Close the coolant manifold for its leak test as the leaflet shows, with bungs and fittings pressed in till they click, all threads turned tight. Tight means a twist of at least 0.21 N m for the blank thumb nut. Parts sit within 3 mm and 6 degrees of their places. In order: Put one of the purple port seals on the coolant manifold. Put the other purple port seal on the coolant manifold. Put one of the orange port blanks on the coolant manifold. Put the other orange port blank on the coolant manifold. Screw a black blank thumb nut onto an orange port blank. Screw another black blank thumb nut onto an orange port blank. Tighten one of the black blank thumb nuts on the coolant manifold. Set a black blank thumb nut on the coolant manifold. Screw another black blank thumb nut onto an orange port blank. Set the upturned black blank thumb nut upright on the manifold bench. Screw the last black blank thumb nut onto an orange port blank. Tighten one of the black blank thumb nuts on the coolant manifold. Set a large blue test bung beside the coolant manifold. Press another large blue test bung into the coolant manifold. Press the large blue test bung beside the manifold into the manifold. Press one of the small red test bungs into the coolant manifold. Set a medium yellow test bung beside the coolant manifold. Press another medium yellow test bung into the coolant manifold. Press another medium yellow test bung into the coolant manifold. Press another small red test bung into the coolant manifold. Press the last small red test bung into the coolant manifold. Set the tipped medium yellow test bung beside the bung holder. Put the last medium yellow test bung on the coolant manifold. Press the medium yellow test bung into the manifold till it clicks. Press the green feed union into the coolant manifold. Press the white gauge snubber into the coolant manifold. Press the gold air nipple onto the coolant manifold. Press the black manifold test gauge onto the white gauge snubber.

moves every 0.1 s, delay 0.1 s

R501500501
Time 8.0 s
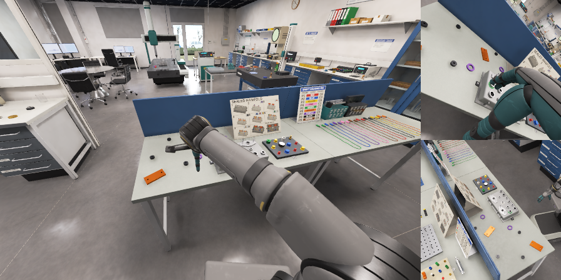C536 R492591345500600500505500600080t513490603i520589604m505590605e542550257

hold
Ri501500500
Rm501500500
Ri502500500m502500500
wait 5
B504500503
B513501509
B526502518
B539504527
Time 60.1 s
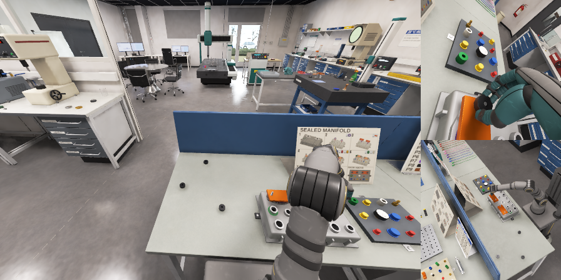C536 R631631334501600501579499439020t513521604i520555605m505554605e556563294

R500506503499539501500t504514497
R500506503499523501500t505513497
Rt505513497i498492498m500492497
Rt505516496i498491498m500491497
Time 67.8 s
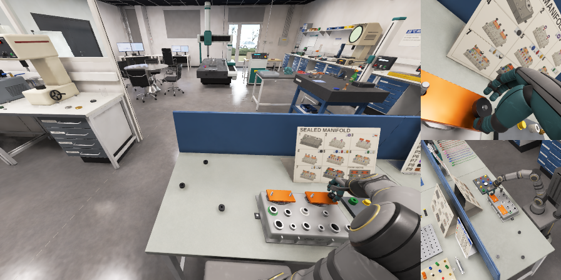C536 R632633337501600500543500590037t511510605i520560605m504560605e567555267

Rt504503500
Rt502504500
R498500503t501505500
R495499508t501505500
R493499512t500506500
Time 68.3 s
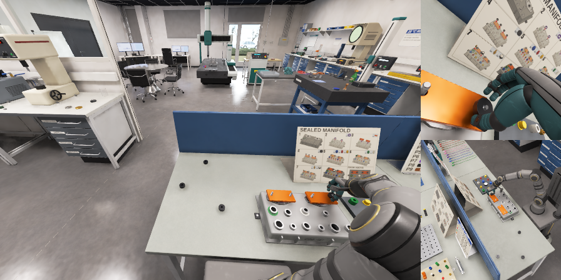C536 R632633337500600500543500590036t514512605i520560605m504560605e567555267

R494499517t501507499
R498500519t501509499
R505500519t500510499
R512500516t499510499
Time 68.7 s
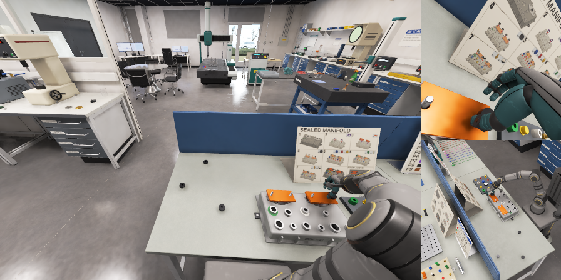C536 R630633341500600500543500590035t516513605i520560605m504560605e568556269

R518500510t497508499
R520500502t496506499
R518501493t497501500
R513500486t498497500
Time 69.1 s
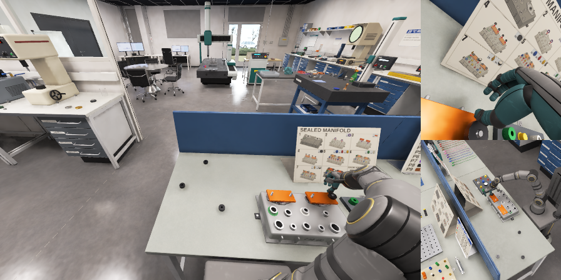C536 R634633344500600500543500590026t514522604i520561605m504560605e571558271

R506500483t499495501m500501500
R499501482t499494501
R491501484t499491501
R486501488t501489501
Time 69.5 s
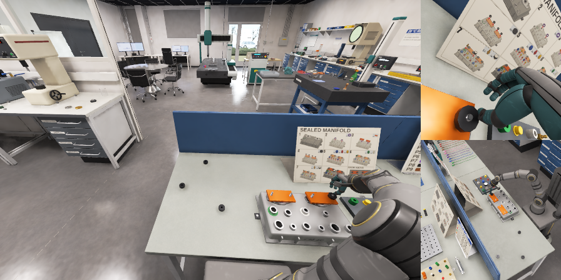C536 R637633340501600500543500590023t512524603i520560605m504561605e571558269

R482501493t502489501
R483500497t505491501
R487500500t507495501
Rt507498501
